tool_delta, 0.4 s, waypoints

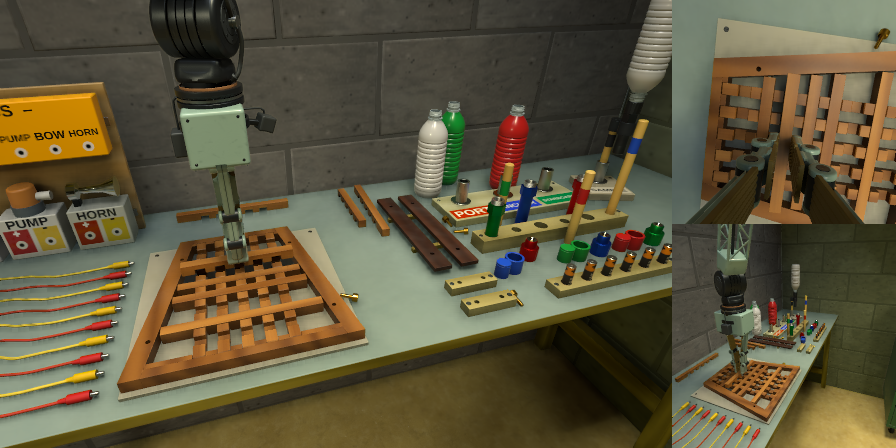R -175 365 563, 0 100 0, 27 0 -96, 15. Base. Camera 429, -1 50 87, 100 2 0

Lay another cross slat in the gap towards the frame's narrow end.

R500500512501500502485 B500500500
